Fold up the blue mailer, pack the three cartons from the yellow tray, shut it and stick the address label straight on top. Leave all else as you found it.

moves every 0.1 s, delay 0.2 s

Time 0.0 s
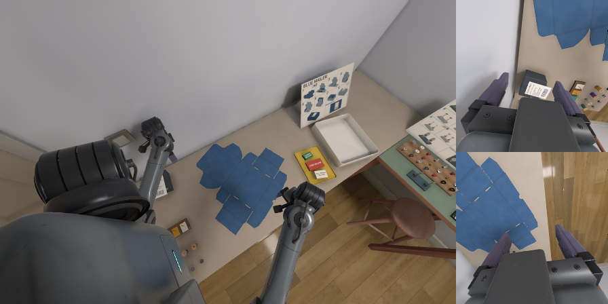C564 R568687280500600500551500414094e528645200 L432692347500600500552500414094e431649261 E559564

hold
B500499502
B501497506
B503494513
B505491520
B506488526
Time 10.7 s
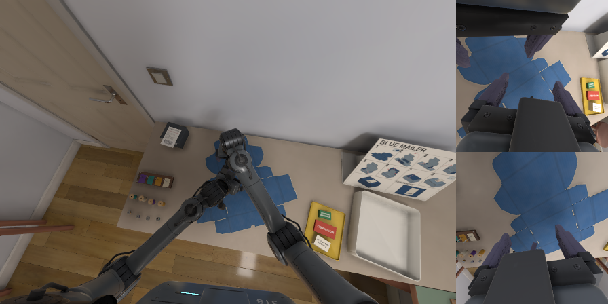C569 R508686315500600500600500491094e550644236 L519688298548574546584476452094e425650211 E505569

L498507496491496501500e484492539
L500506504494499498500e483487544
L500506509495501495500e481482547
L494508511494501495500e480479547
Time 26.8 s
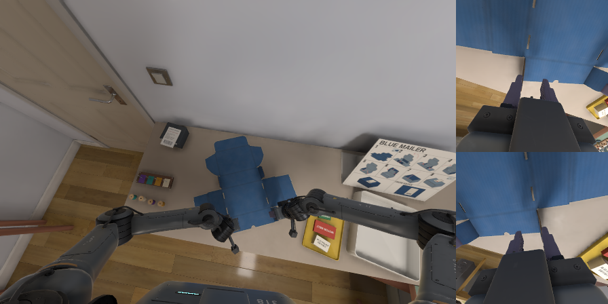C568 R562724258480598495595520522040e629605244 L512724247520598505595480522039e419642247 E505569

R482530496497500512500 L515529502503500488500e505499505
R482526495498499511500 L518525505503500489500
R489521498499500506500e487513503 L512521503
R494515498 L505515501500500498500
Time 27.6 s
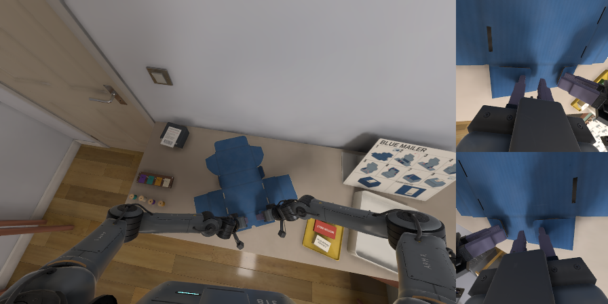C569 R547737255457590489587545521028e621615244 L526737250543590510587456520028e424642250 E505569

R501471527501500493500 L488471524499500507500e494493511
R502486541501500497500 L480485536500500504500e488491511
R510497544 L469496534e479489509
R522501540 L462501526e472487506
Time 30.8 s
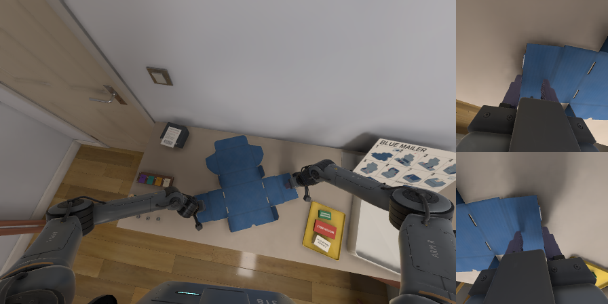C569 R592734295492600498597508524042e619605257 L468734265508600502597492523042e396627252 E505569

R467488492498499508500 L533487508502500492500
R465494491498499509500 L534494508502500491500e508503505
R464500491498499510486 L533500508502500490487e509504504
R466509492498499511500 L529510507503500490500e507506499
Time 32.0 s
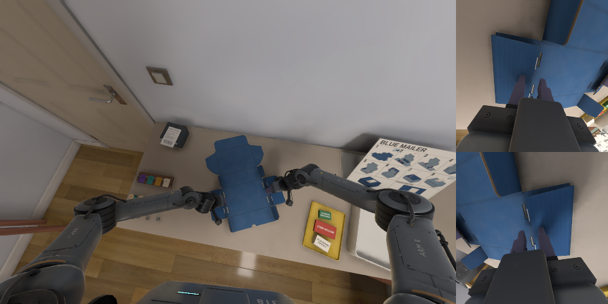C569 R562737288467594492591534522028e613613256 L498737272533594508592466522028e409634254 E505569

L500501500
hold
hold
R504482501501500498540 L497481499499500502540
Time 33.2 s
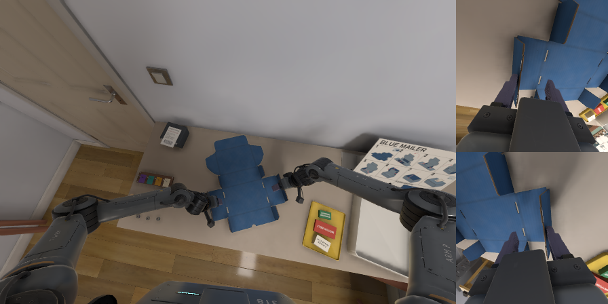C569 R572724291473596493593527524067e622602255 L488724270527596507593473523067e398629254 E505569

hold
hold
hold
hold
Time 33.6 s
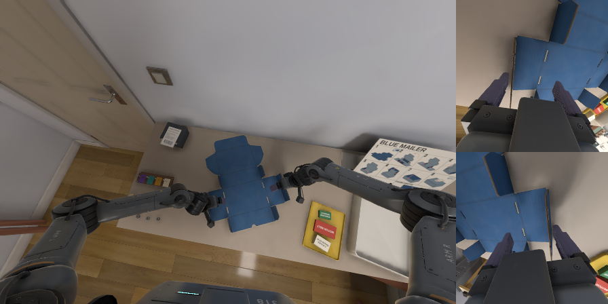C569 R573724291473596493593527524091e622602255 L488724270527596507593473523094e398629254 E505569

hold
R501517500 L498517499e505503501
R503532500 L496532498e509507499
R500532498 L498531498
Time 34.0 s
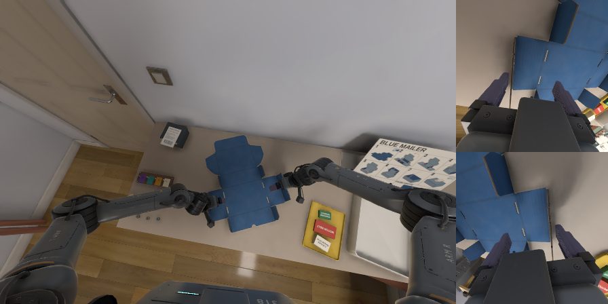C569 R573724291473596493593527524094e622602255 L488724270527596507593473523094e398629254 E505569

R497523499 L502523500
R495515499 L506515502500500500500
R493509499 L507509502
R492504498 L508504502
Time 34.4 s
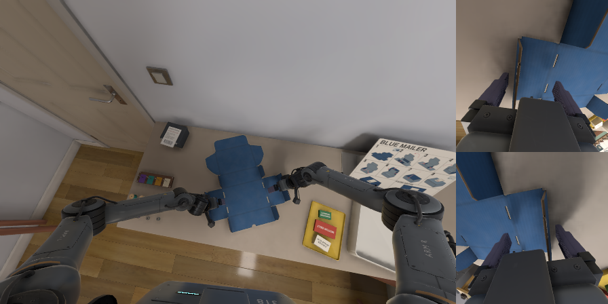C569 R573737291473596493593528524094e615610256 L488736270527596507593473523094e403632253 E505569

R492501499 L507502502
R495500499 L505500501
R496499499 L505498501
R495493499 L505493501
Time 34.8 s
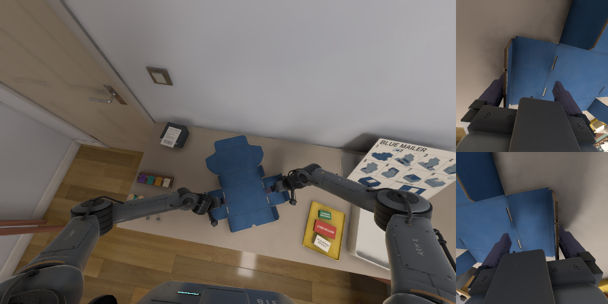C569 R570739290474596493593527523094e613612257 L491739270526596507594473523094e406634253 E505569

R494486499 L506486501
R492480499e509487501 L508480502
R489477498 L511476503
R485476497 L515475504e501496508
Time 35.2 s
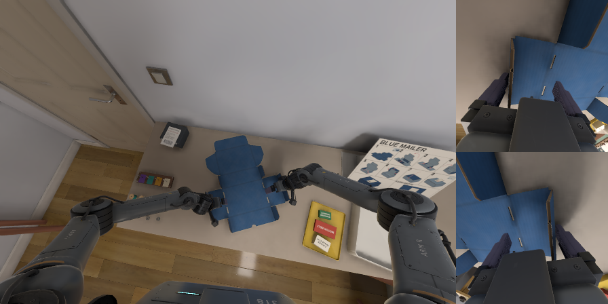C569 R570736290475597494594526523094e615610256 L491736270525597507594474523094e406633253 E505569

R483479496 L516478505
R486484496 L515483504
R492490497 L509489502
R505491500 L496490499
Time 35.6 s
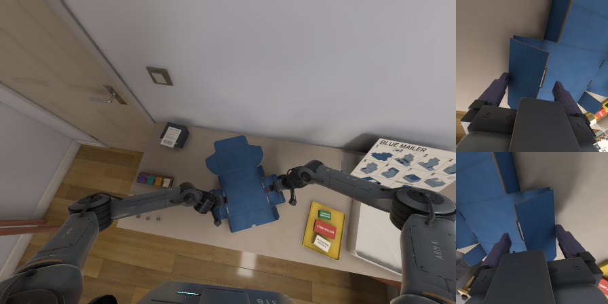C569 R565727289475597494594525523094e619605257 L495727271525597506594474523094e406632256 E505569

R516488502501500502500 L485487499499500499500
R517485497507501501500 L483482509494501500500
R512484488512502500500 L487480521489502501500
R508484482515503500500 L491483532485503502500e515487529
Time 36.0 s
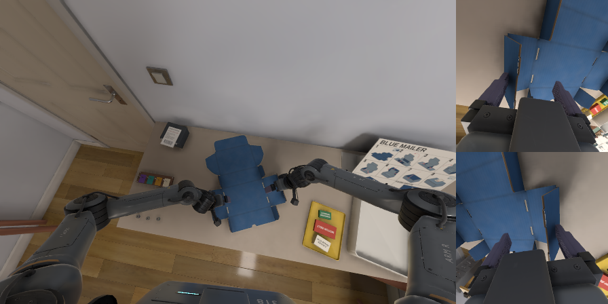C569 R567722289474596494593527524094e623602255 L494722271526596506594474523094e403630256 E505569

R504486481517503500460 L495490538483503502460e527488535
R502492479517503500460e520494466 L500498542483503502460e539489536
R500498477516503500460 L503505540484503502460e549485538
R499501480513502500500 L504506534487502502500e548482534
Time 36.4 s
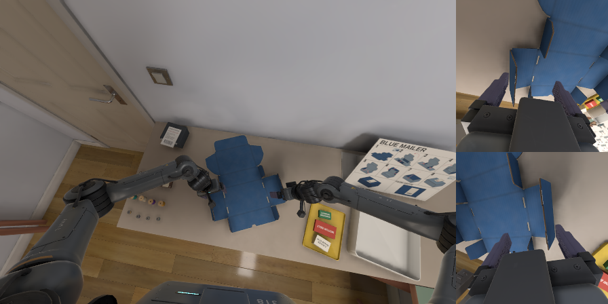C569 R571715282474595516594521526094e635597240 L490715284524596486595480525094e408625267 E505569

R498503485510502500500 L502505527491502501460e542483527
R498504488509501500460 L500506522492502501473e542486520
R498503488508501501469 L500506521492501502500e552487516
R499504485510502501500 L502503518494500501500e548489510
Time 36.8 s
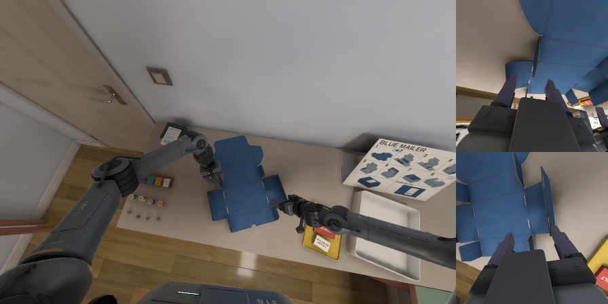C569 R571715274475590536595516526071e639598230 L491717299521591466596487524054e428618281 E505569

R498506479514502500500 L501500511
R495507473516503500500 L498501502500500501500
R496507472517503500500 L498502499
R498505478515503500500
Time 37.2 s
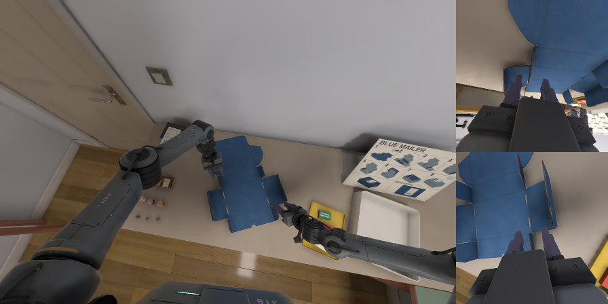C569 R570717267476583550596512526040e638603224 L492718306520588458596489524040e445614285 E505569

R499502489
R499500498503500500500
hold
hold
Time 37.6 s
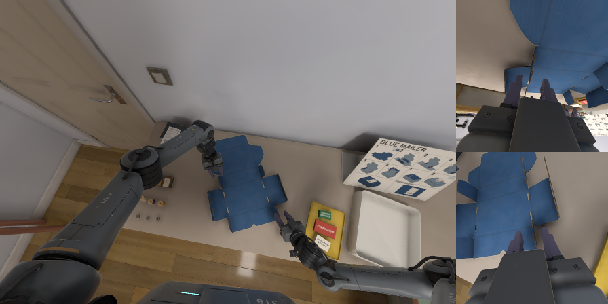C569 R569719258478572565597508524040e634613218 L491719306519589458597490524040e446614285 E505569

hold
Le502505496
Le504508493
Le505508493
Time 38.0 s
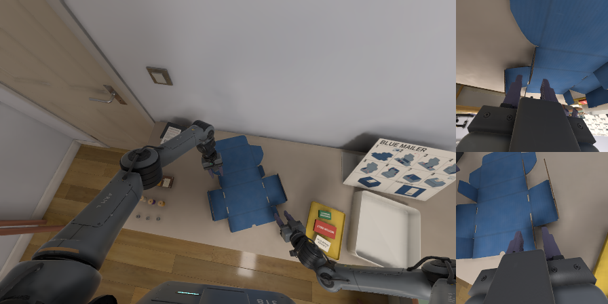C569 R569719258478572566597507525040e634613218 L491719306520589458597490524040e446614285 E505569

Le505507494
Le504507495
Le503506495
hold
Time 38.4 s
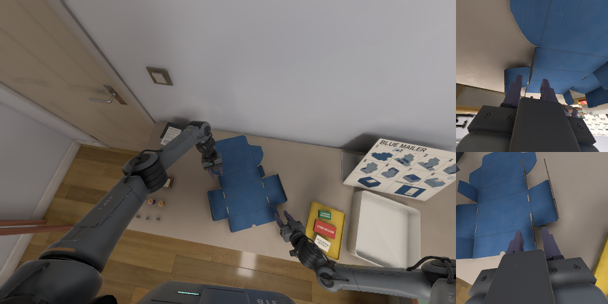C569 R569719258478572566597507525040e634613218 L491719306520589458597490524040e448617283 E505569

Le502505495
hold
Le501507494
Le501508493
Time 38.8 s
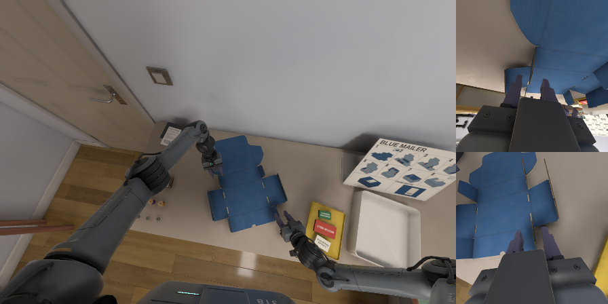C569 R569719258478572566597507525040e634613218 L491719306520589458597490524040e449620281 E505569

hold
Le500507493
R500500501 Le500510491
Le500509491
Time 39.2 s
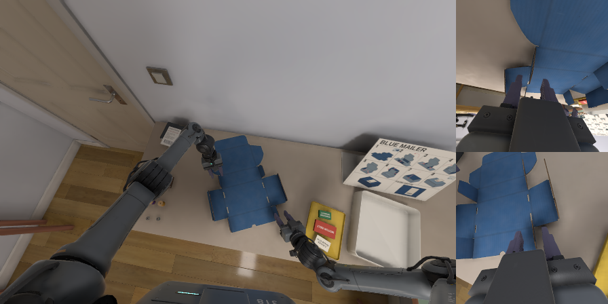C569 R569719258478572566597507525040e634613218 L491719305520588458597490524040e449622279 E505569

Le500509491
Le501509490
Le502510490
Le503510489
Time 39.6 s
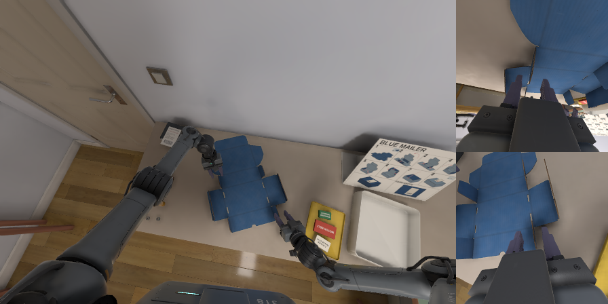C569 R569719258478572566597507525040e634613218 L491719306520589458597490524040e449626275 E505569

Le504509488
hold
hold
hold
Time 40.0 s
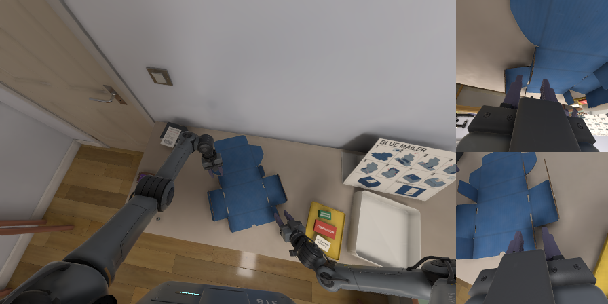C569 R569719258478572566597507525040e634613218 L491719306520588458597490524040e451630270 E505569

hold
R500510499506501501500 L501511499
R499520499512501503500 L502523498
R497524498515501504500e471537493 L501529496
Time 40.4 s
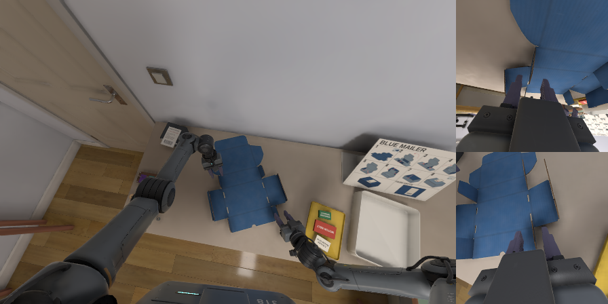C569 R569719258478572566597507525040e634613218 L491719306520589458597490524040e451631270 E505569

R498523500515501504500 L502526498
R498522500515501504500 L501515500
R498520498514501503500e463533475 L500505500
R498513498508501501500e476520480
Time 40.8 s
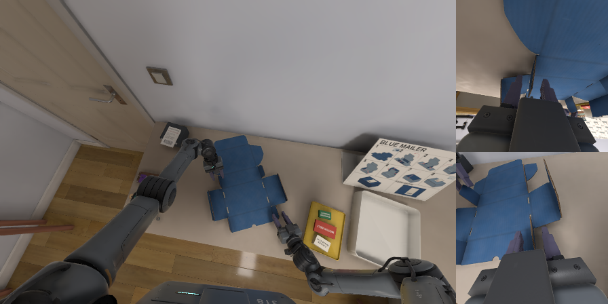C569 R568728258475556579597508525040e622627215 L492730305520588457597490524040e452630271 E505569

hold
R503500501501500500500
R501499501500500500460 L501500500500500500460
hold
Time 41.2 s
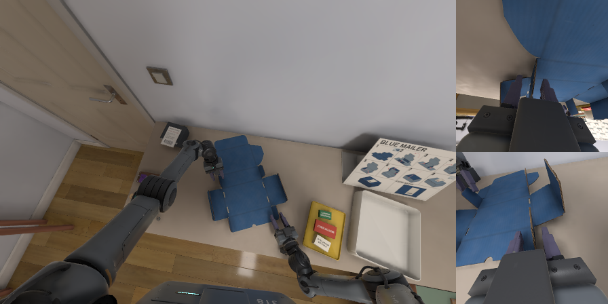C569 R567734257475544586597507525040e612637208 L492731304519589458597490524040e452630271 E505569

R501500500 L500500500
hold
hold
hold
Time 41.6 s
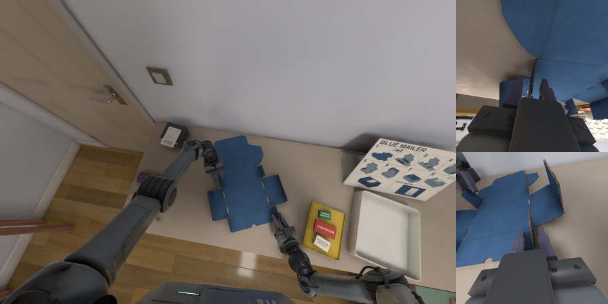C569 R568734257475544586597507525019e612636208 L492731304519589458597490524029e452630270 E505569

hold
hold
hold
hold
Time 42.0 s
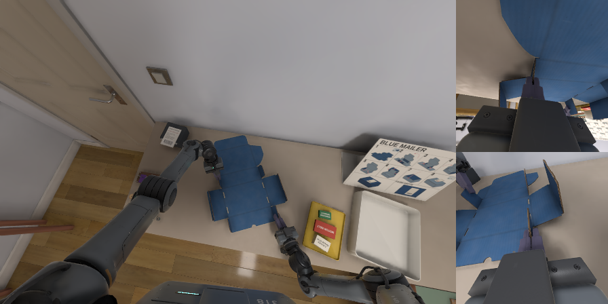C569 R568734257475544586597507525006e612636208 L492731304520589458597490524002e452630271 E505569

R499498503494500497500 L500498499505499502500
R498495506487500494500 L501496496510499505500
R498494506484499493500 L503496494511500505500
R497494505485499493500 L504496494511500505500
R496495506485499493500 L503496494511500505500
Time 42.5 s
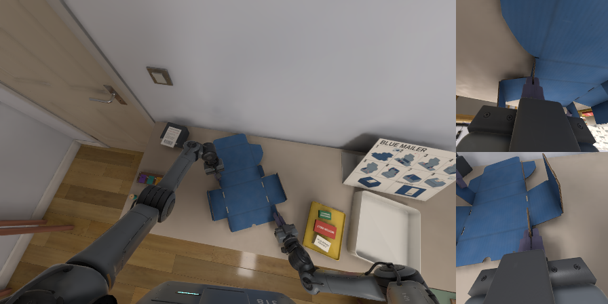C569 R567732259478556580597504524006e618632211 L492730304516593466597493524002e450635264 E505569

R496495507484499493500 L503497493511501505500
R496495508484498493500e513480519 L503497494511501505500
R496496508485498494500e510482519 L504497493511501505500
R495497509485498494500 L503498492511501504500
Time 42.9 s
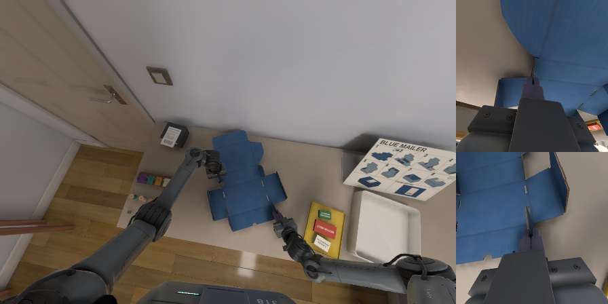C569 R566730261485575564597499525006e627623217 L493728301508598482597496525002e446643251 E505569

R494498509486497493500 L503498492510501504500
R493498510487496492500 L504498493510501504500
R494498510487496493500 L504498493510501504500
R493499509487495493500 L504499492510501504500
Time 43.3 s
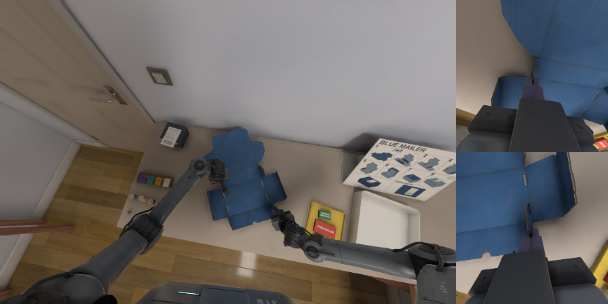C569 R565729264493589545595493530005e630616225 L494726299500600500597500526002e439647242 E505569

R493500508488493492500 L505499492510501504500
R493501507489492492500 L505499492510501504500
R493502507490492492500 L505500492510501504500
R492503507490491492500 L504500493510501504500
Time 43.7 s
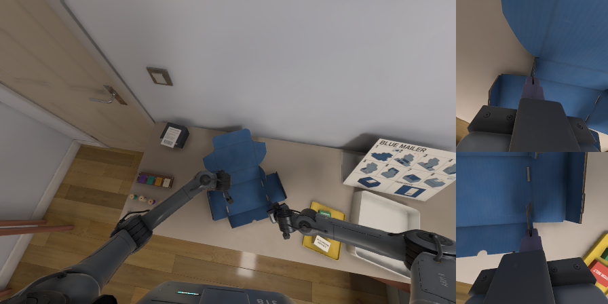C569 R563728267503596527590486540002e627616232 L496725296492598517596503528002e430646241 E505569

R492504506489491493500 L504500493509501504500
R492505506489491494500e474512522 L504501493509500504500
R492506505489490495500e474509523 L504501493510500504500
R492507505489489496500 L503501493510501504500
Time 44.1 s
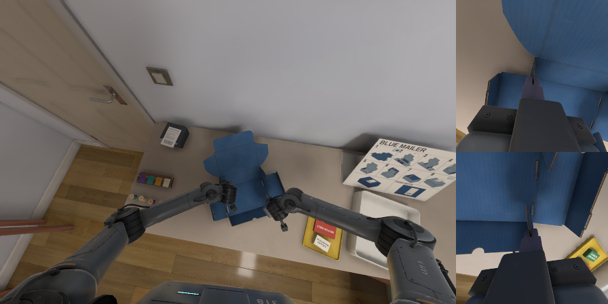C569 R562728269516598511582481554002e618622240 L497725292485593532595504531002e426643247 E505569

R492507504489489496500 L503502494510500504500
R492508503489489497500 L504503494510500505500
R492508503488489498500 L503502494510500505500
R492509502488490499500e475499518 L503502494510500504500
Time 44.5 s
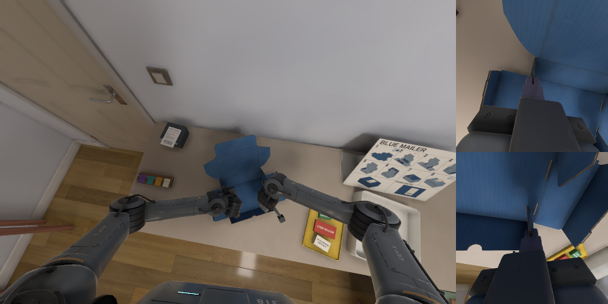C569 R560728271527596498570482569002e604626250 L498725289479586547594505534002e428640256 E505569

R493509501487490499500e474495520 L503503494510500504500
R493510500487489500500e472495519 L503503495511500504500
R494509499488490500500e474495516 L503503494511500504500
R495508497492494501500e485498508 L503504493513500505500
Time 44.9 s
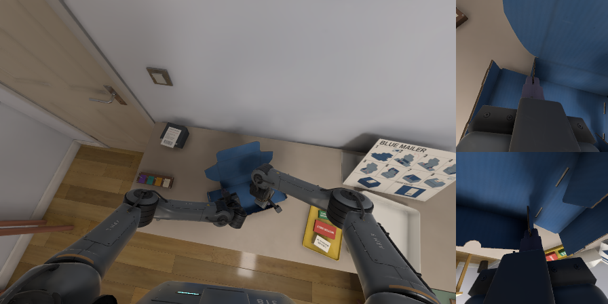C568 R558729273536592485557491582003e590626259 L499726286472575560593504537002e437638261 E505569

R497507496e499500501 L503505492514501505500
L502505493515501505500
R498506495499501504528 L502505494514501504500
L502504496511501504500
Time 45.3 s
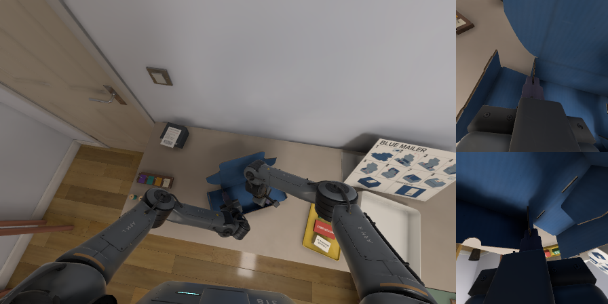C568 R557729274541589480550496587002e581624264 L500728283468559574592502538002e449638261 E505569

L502503498507501503500
L501502500504501501500
L500501501504500501500
L500501501
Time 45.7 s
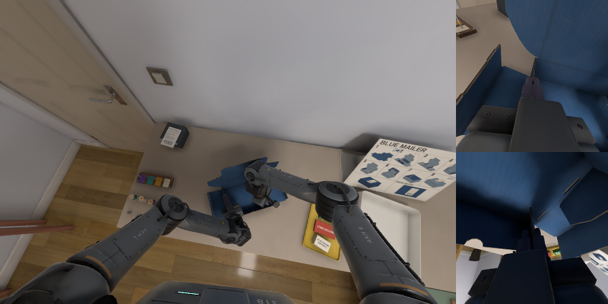C568 R557730273540590480550497586019e582624264 L501729281466549581592501538002e458639256 E505569

hold
R499503497
hold
hold
Re498496504
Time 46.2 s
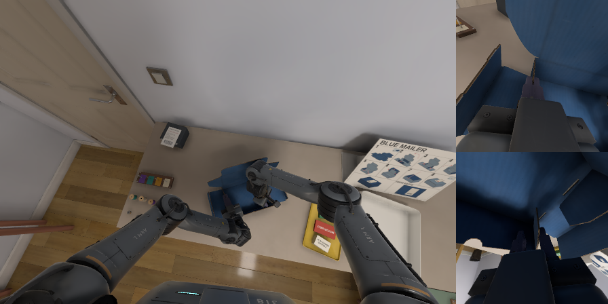C568 R557730274538590480550498586030e583624264 L501729281467549581593500538002e458639256 E505569

Re496491509
Re494489511
Re493489511
Re494491509
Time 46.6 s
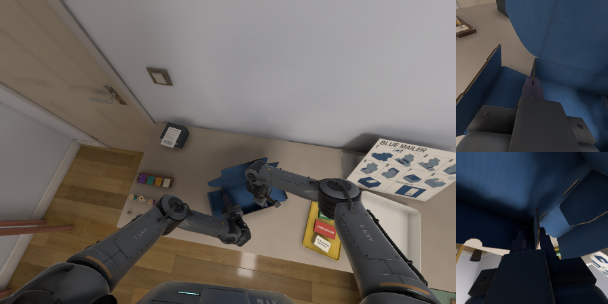C568 R557730274538590480550498586030e582622266 L501729281467549581593500538002e458639256 E505569

hold
hold
R499490500502507504500e516490503
R499477504504513508500e532477507
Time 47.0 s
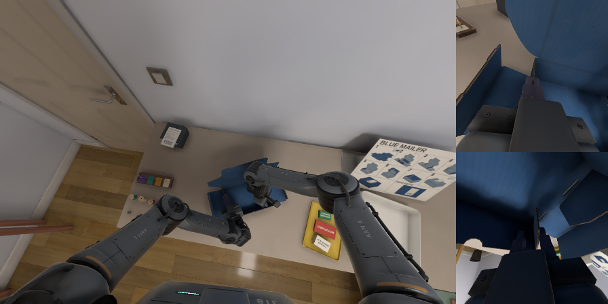C568 R557730274538590480550498586030e581618270 L501729281467549581593500538002e458639256 E505569

R502472508505515509500e538474504
R501474507504514509540
R503480508502514510540
R506486511501514511540
